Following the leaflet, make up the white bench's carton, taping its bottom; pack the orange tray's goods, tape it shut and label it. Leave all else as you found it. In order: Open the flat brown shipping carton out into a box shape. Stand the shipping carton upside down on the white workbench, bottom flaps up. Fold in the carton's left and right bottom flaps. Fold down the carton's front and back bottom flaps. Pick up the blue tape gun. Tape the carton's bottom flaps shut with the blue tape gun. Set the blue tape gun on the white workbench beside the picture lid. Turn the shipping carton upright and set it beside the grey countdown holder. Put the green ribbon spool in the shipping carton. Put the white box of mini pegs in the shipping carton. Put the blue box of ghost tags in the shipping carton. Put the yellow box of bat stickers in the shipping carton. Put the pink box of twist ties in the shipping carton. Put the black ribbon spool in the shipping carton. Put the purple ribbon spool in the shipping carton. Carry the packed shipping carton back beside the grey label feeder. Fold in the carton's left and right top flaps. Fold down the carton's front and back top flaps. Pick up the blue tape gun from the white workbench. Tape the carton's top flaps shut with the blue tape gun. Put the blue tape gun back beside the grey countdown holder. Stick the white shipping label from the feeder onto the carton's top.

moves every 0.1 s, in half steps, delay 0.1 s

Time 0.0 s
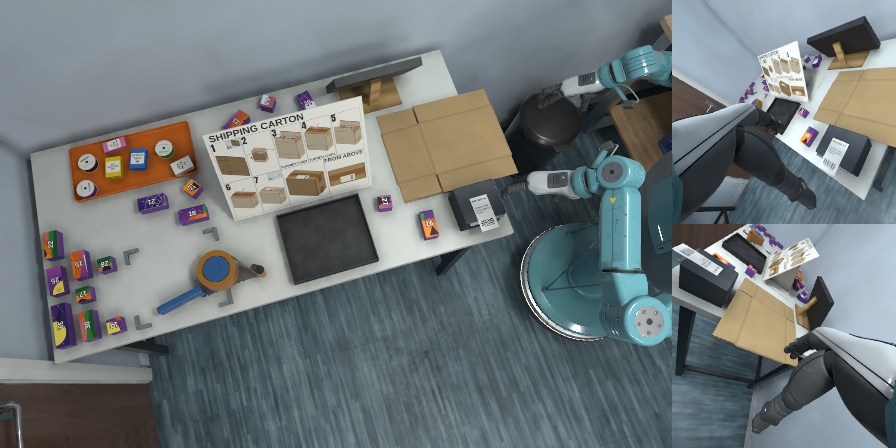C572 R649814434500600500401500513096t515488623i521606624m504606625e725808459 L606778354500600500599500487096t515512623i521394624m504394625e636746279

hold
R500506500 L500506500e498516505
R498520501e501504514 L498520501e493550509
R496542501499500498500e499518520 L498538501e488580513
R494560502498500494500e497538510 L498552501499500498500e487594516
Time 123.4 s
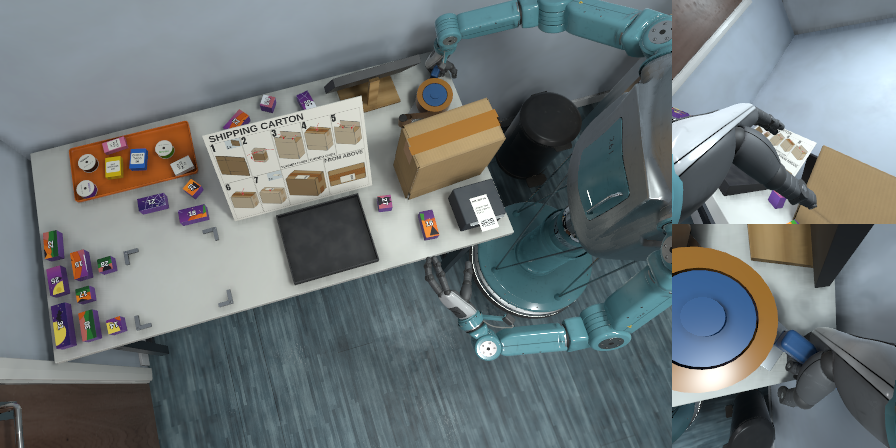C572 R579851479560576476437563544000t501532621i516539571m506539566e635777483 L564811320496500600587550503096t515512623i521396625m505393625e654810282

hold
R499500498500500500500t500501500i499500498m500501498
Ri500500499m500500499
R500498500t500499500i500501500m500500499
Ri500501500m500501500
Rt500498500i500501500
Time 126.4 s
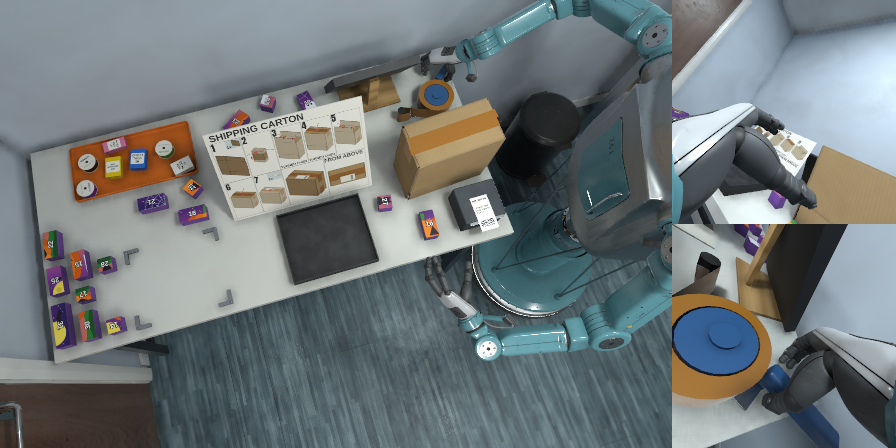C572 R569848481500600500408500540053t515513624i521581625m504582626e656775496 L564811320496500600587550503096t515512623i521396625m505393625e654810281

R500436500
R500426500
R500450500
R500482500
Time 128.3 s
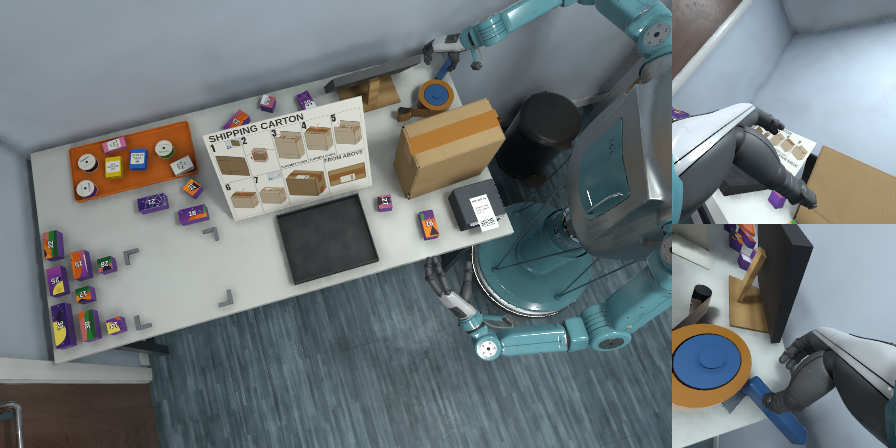C572 R569834481500600500408500540052t516514624i521580625m504581626e657768499 L564811320496500600587550503096t515512623i521396625m505393625e654810281

R521416479470492491500 Lt500487502i500507501m500508501
R518398465465492494500 Lt500483501i500511500m500513500
R508402451462492500500 Lt500486500m500513500
R494410443461490502500 Lt500489500i500504498m500512500
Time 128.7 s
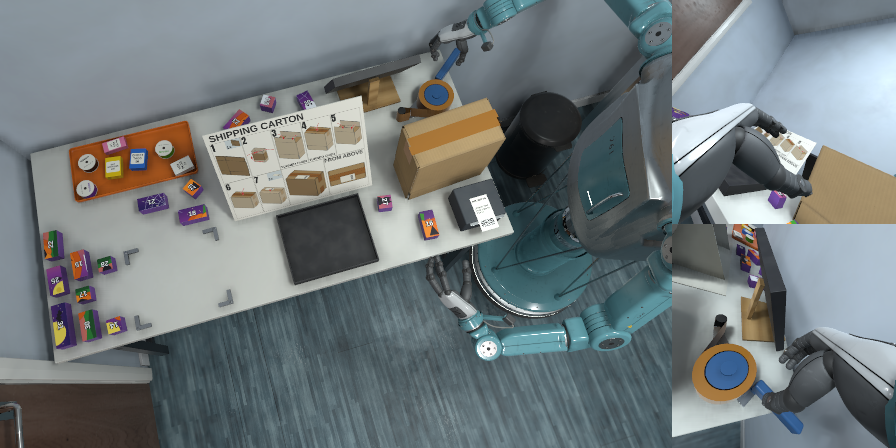C572 R572818475504598481407511534052t516514624i521580625m504581626e661761502 L564811320496500600587550503078t516498625i521407627m505403625e654810281

R487418441462490506500 Lt499493500i500506499m500512500
R485428440464492512500 Lt499493500i500511500m500511500
R483434440464492513500 Lt500491500i500503500m499500500
R480442443465492515500 Lt501478497i500509500m500502499
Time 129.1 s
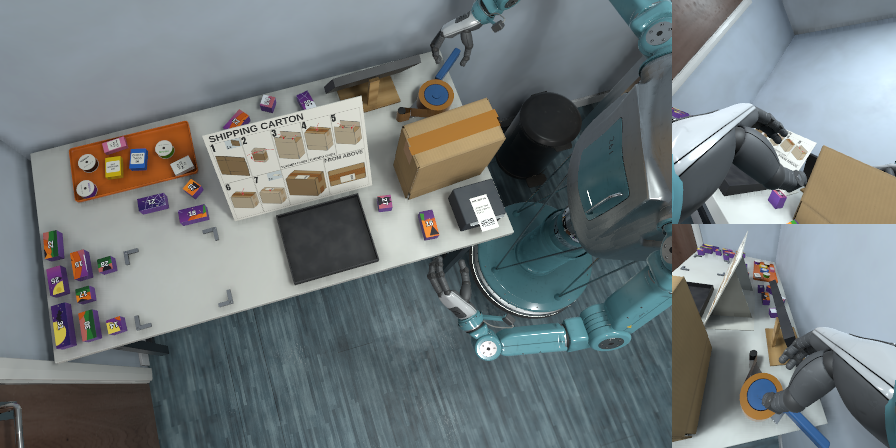C572 R570801461501589455404513524052t516514624i521580625m504581626e661757503 L564811320496500600587550503057t515488624i521416625m505417625e654810281

R479448446466490517500 Lt500499500i500503500m500502500
R479456448466490517500 Lt501493499i500509499m500507499
R480462450466492519500 Lt500511501i500501500m500503501
R479466454469492520500
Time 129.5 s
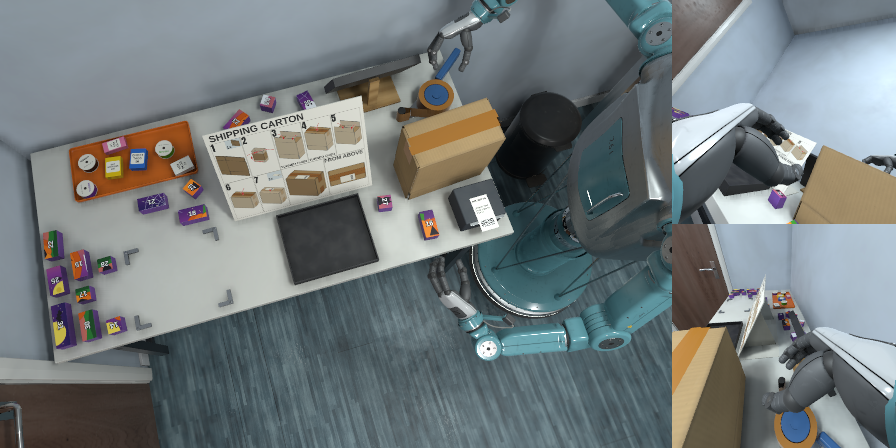C572 R565789448495575434401506515052t516514624i521580625m504581626e660759503 L564811320496500600587550503043t515479624i521422625m504420625e654810281

R480470458469490520500
R482474462469490520500e491526490
R482480464469490522500e489534487 Li500499500
R481484466469490522500
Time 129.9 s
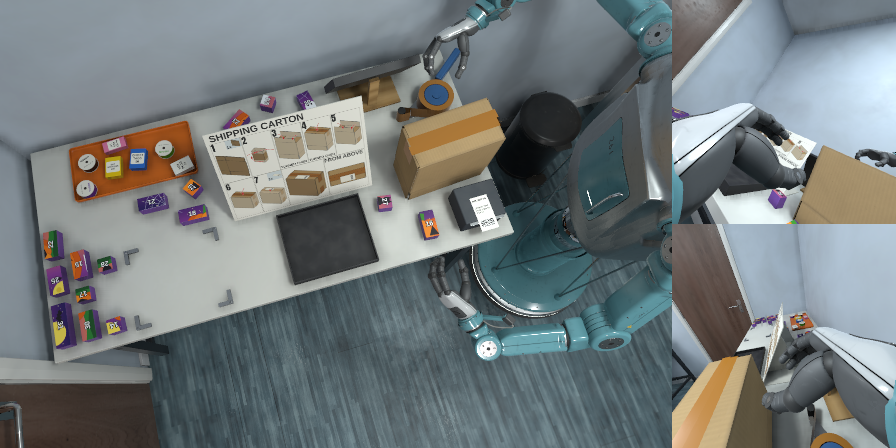C572 R561782439490557418400494508052t516514624i521580625m504581626e658763501 L564811320496500600587550503051t515486624i521420625m504420626e654810281

R482488470469488522500
R483490474472488524500
R484492478472488524500
R487496479472488524500
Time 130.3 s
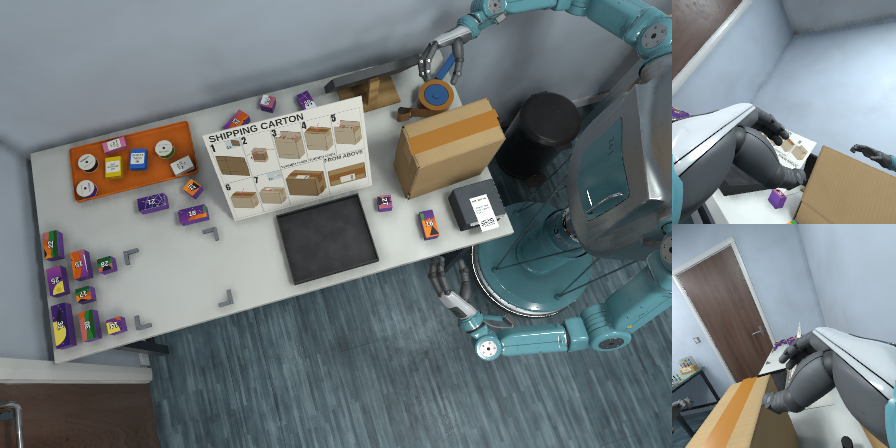C572 R557779432490536407402478502052t516514624i521580625m504581626e655776495 L564811320496500600587550503052t515487624i521420625m504420626e654810281

R488500481472488524500
R488502483472488524500
R488504487472486524500
R489506491474486525500
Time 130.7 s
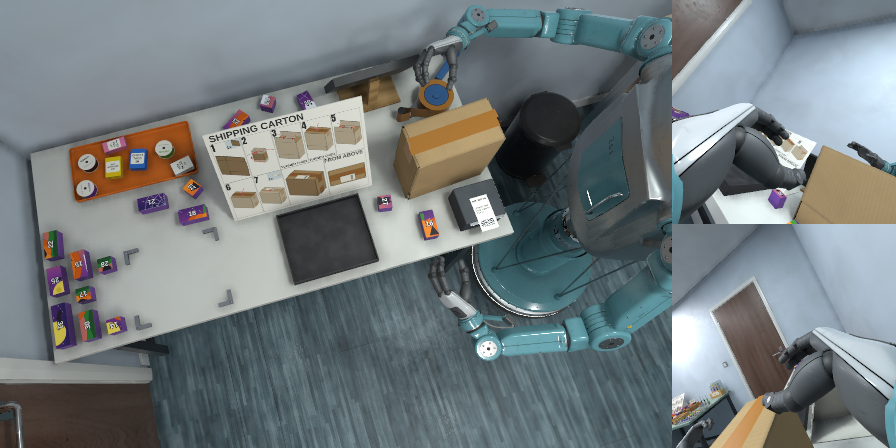C572 R555778428494514401407462500052t516514624i521580625m504581626e650791482 L564811320496501600587550503052t515487624i521420625m504420626e654810281

R491506492476486524500
R496504493486492515500
R497502497
hold
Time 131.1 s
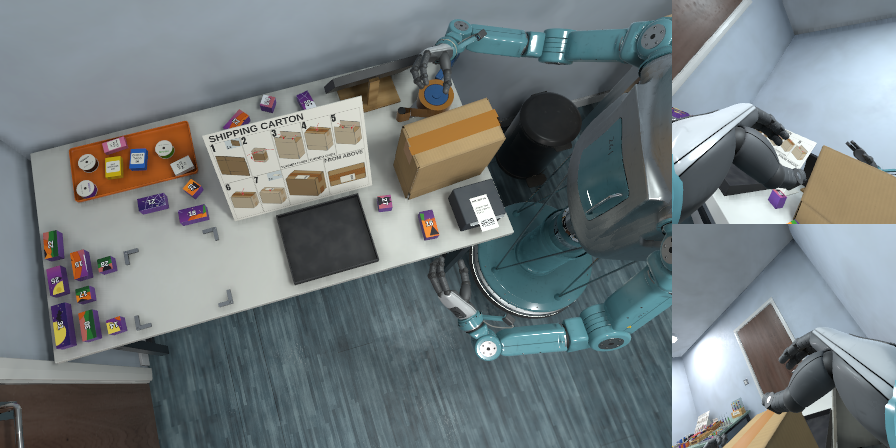C572 R553778427501500400414450499052t516514624i521580625m504581626e643797470 L564811320496500600587550503052t515487624i521420625m504420626e654810281

R500500500500498500500
R500500500
hold
B500501499
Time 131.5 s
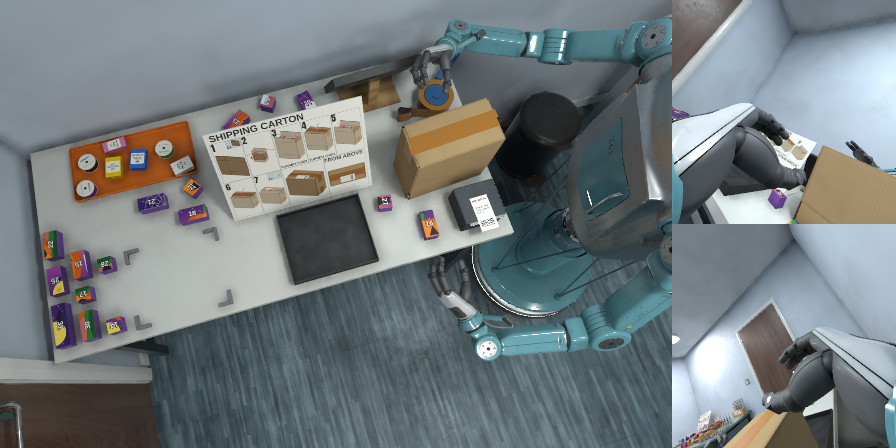C572 R553778427502500400414450498052t516514624i521580625m504581626e643797470 L564811320496500600587550503052t515487624i521420625m504420626e654810281

B498507493
B494517481
B491529467
B488540455
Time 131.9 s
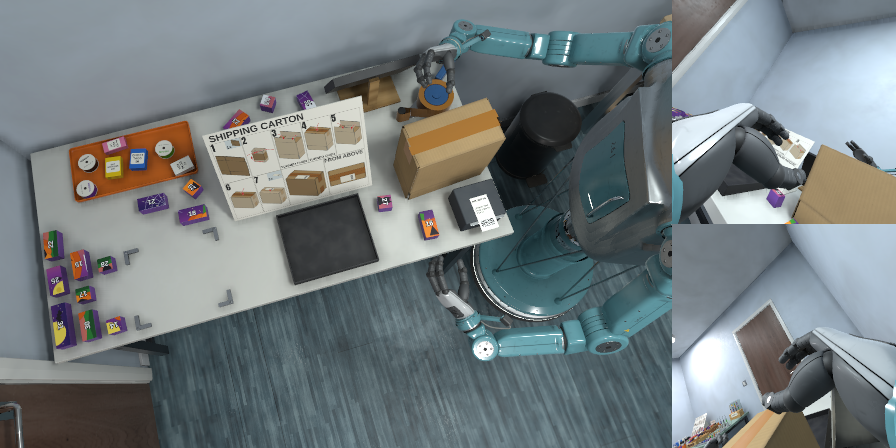C572 R557778428498500400414450502052t516514624i521580625m504581626e646797467 L563811320500501600587550500052t515487624i521420625m504420626e653810279

B486548445
B485555437
B484559433
B483561431
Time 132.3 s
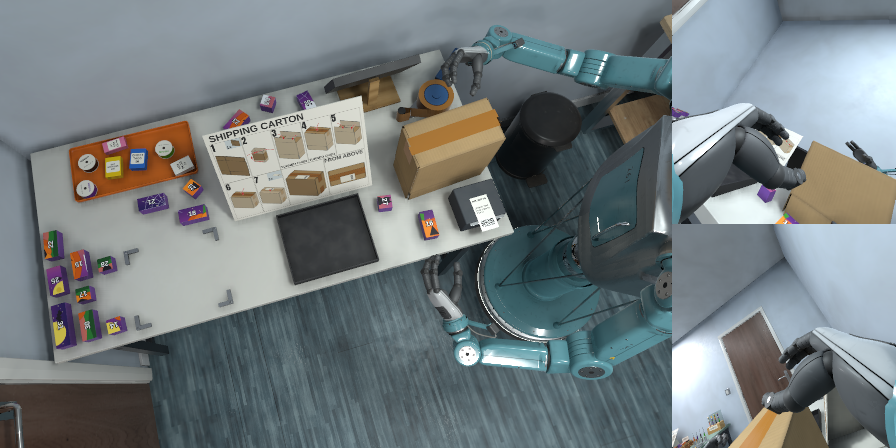C572 R573778427480500402415450517052t516514624i521580625m504581626e667797452 L561811320517500598585550485052t515487624i521420625m504420626e642810265

B484559432
B485555436
B486549444
B488541453
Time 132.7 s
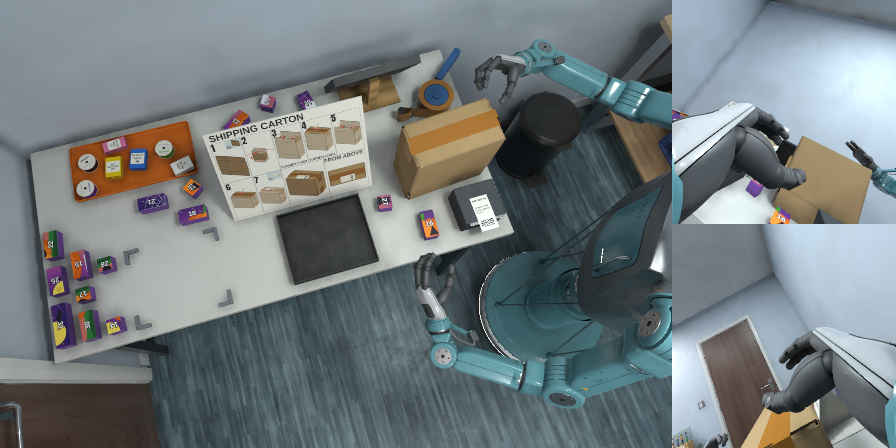C572 R591778422461500408420450534052t516514624i521580625m504581626e689797427 L557811320537500593580550468052t515487624i521420625m504420626e626810249

B491531464
B494520477
B497509490
B501505493
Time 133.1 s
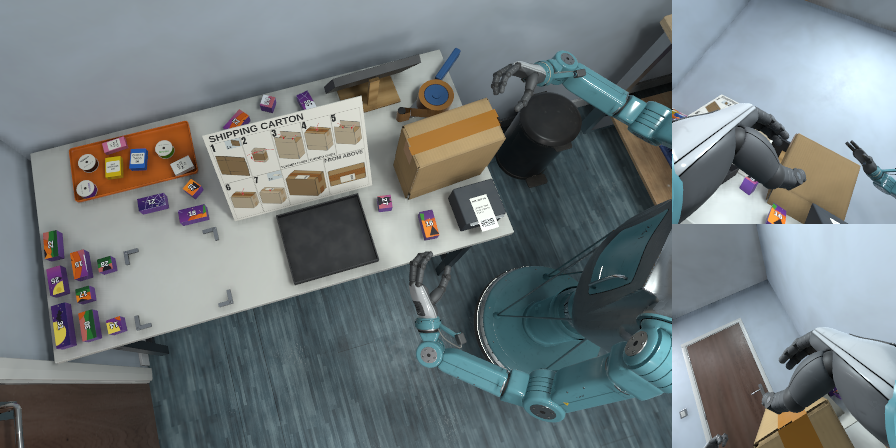C572 R599778418452500412424450542052t516514624i521580625m504581626e698797412 L556811320546500589577550460052t515487624i521420625m504420626e615810242

B505511485
B508522472
B511532460
B514539450
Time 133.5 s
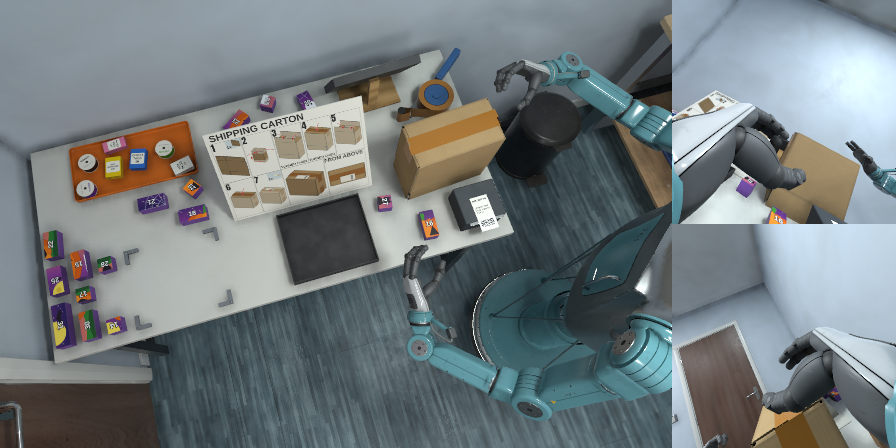C572 R601778420447500415427450546052t516514624i521580625m504581626e699797408 L551811324551501586574550455052t515487624i521420625m504420626e608810242

B517546442
B520551435
B522555429
B523557426
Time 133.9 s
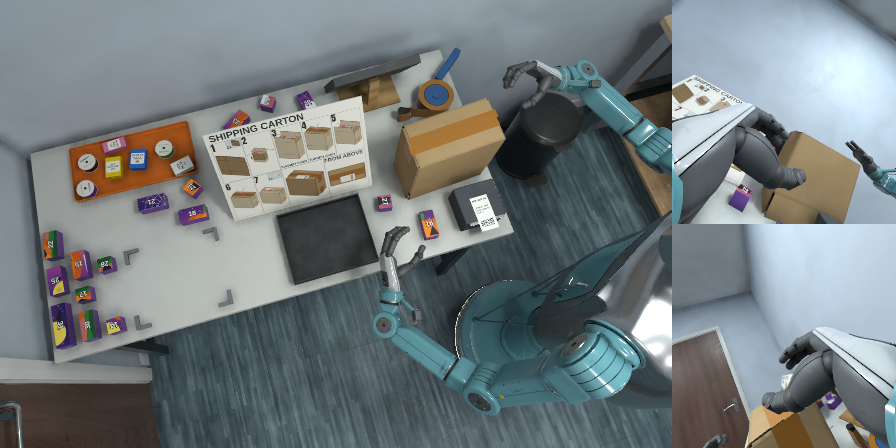C572 R606778421432500427437450559052t516514624i521580625m504581626e700797392 L539811337566500575565550442052t515487624i521420625m504420626e581810246

B523558425
B523557425
B522555428
B521551433
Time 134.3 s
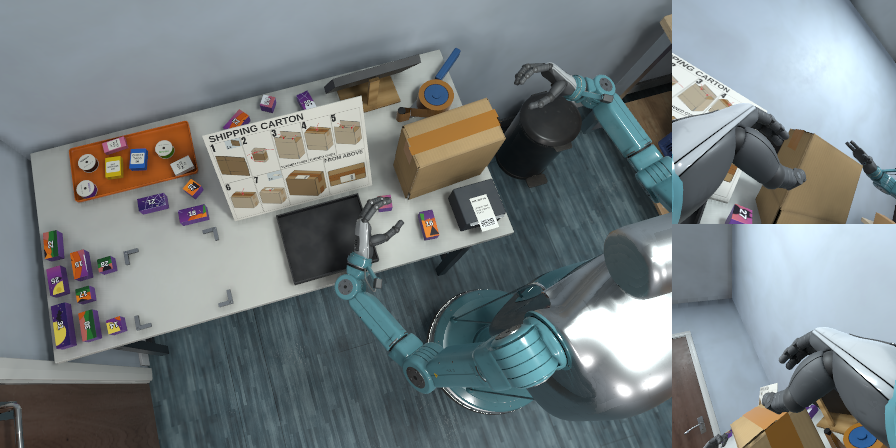C572 R612778422417500445452450572052t516514624i521580625m504581626e697797372 L527811355582500557550550429052t515487624i521420625m504420626e547810257

B518546440
B515539449
B512532458
B509524469
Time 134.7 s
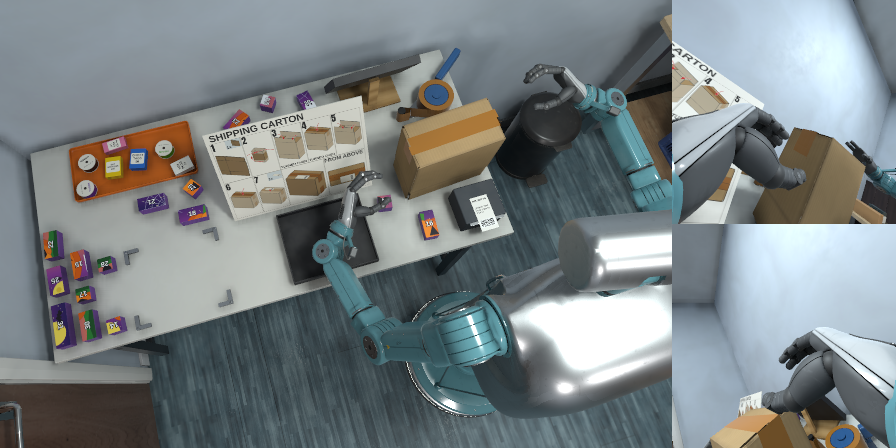C572 R616778422408500460465450579052t516514624i521580625m504581626e691797357 L521811371591500542536550421052t515487624i521420625m504420626e522810272

B505515481
B502506493
hold
hold
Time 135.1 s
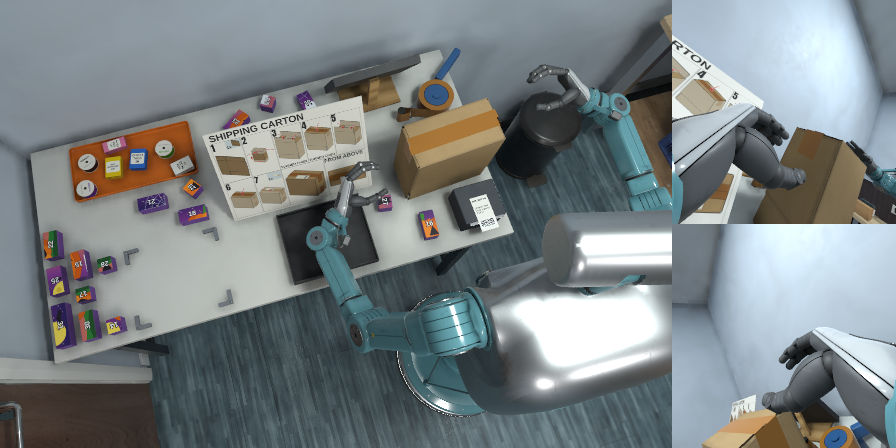C572 R617778422406500465469450581052t516514624i521580625m504581626e688797352 L520811376593500537532550420052t515487624i521420625m504420626e514810278

hold
hold
R484542493 L512500514
R470584487502500500500 L525500531498500500500
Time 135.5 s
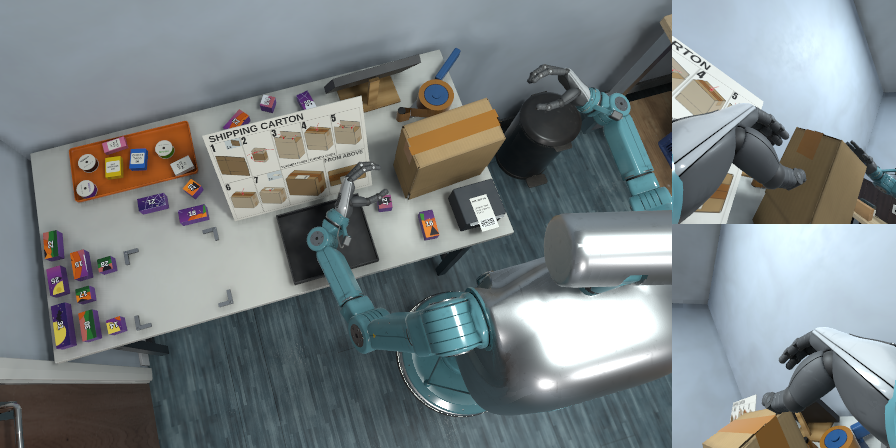C572 R617779422406500465469450581052t516514624i521580625m504581626e688797352 L520811376593500538533550420052t515487624i521420625m504420626e514810278

R463604483 L531500539
R463602483 L529500539500502500500
R461602483 L529500537
R463594485498500500500 L527500535502504500500
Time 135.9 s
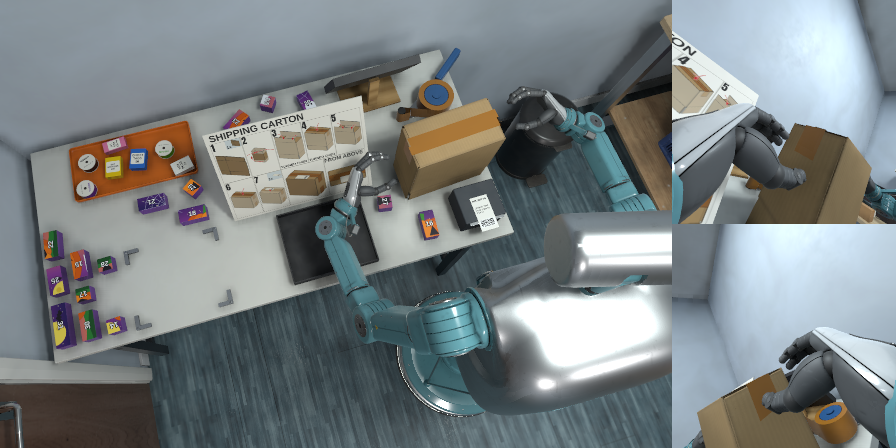C572 R609801418406500465470449580052t516514624i521580625m504581626e679803349 L526811384593500537532549419052t515487624i521420625m504420626e517810284

R476558489 L519500521
R492520496 L506500506
hold
L500500500
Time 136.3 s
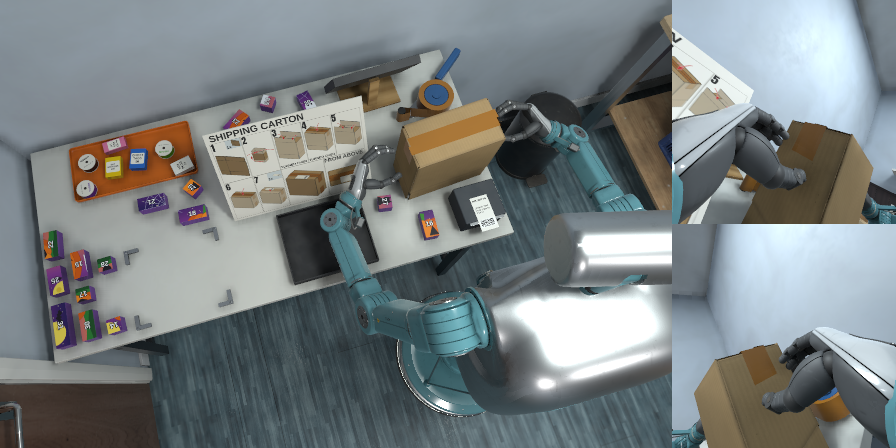C572 R605811416406500465470450581052t516514624i521580625m504581626e671804350 L530811388594500535531550419052t515487624i521420625m504420626e518810289

R500500502
hold
R496500498 L504500502
R488500496 L514500504
